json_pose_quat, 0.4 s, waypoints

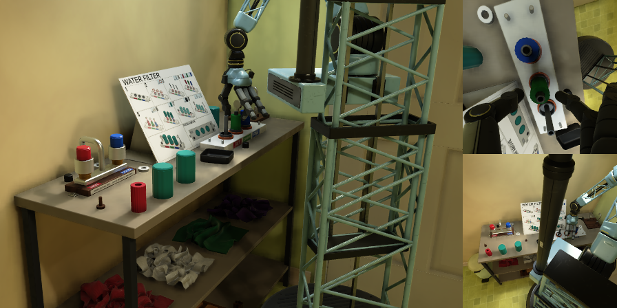R 469 253 958, -2 -3 -100, -86 -51 3, 60, tips 0 -43 176, 30 123 159, 0 40 178, -30 121 161. Camera -1373 762 1400, 92 -25 -30, -25 -97 3
{"arm": {"position": [0.469, 0.253, 0.958], "rotation": [0.016, 0.869, -0.495, -0.002], "gripper": 0.060, "thumb": [0.000, -0.043, 0.176], "index": [0.030, 0.123, 0.159], "middle": [0.000, 0.040, 0.178], "ring": [-0.030, 0.121, 0.161]}}

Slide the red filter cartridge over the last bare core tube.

{"arm": {"position": [0.413, 0.302, 0.993], "rotation": [0.013, 0.866, -0.499, -0.008], "gripper": 0.063, "thumb": [0.000, -0.044, 0.176], "index": [0.030, 0.126, 0.156], "middle": [0.000, 0.042, 0.178], "ring": [-0.030, 0.125, 0.156]}}
